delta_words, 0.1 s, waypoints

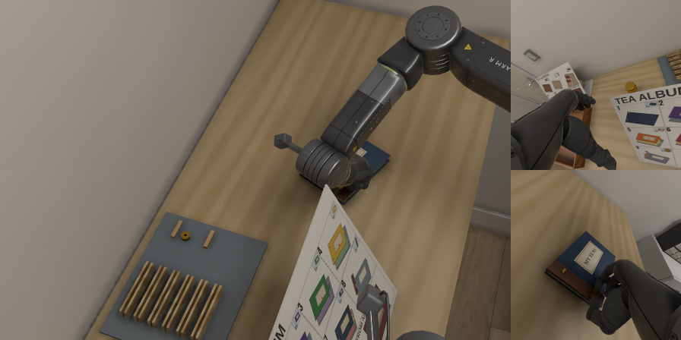R 147 1095 834, -1 100 0, 63 0 78, 4, tips 17 33 106, 19 60 107, 7 44 65, -10 40 59, -21 39 53. L 31 797 240, 0 100 0, 99 0 13, 96, tips 15 12 123, 21 -106 124, 4 -106 125, -13 -107 122, -28 -104 102. Base. Camera 1116, -2 78 63, 100 2 0

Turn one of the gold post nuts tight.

R right 1 down 2 away 1 cw 28 close 4t501507496i500492496m500500497r500501499l500501498 L away 1 tipaway 0 B500500500
